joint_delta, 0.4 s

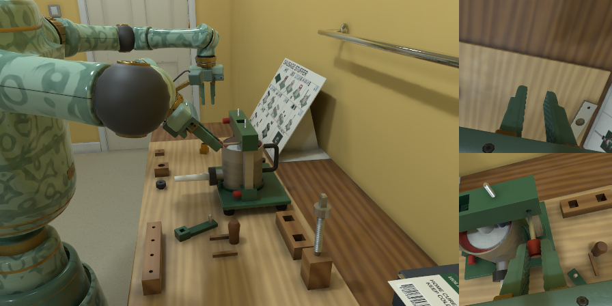R joints 95 30 -98 128 73 -112 -43, 492 -85 191, 71 1 -71, 1 -100 0, 15. L joints 87 61 -78 88 120 -111 -29, 524 399 159, 1 0 -100, 100 -3 1, 22. Torso joints 295. Base. Camera 412 -822 485, 14 91 -39, 99 -15 -1

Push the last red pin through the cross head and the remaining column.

R498502507477489524468495 B500500500
